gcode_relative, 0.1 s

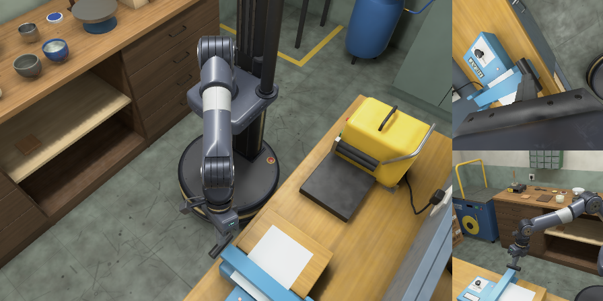R 576 457 1001, 26 24 -94, -27 -91 -31, 0. Camera 828 699 1879, -45 -39 -81, -64 76 -1

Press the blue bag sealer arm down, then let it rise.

G91 G1 X0.0 Y-0.6 Z-1.6 A0.0 B0.0 C0.0 S0.5
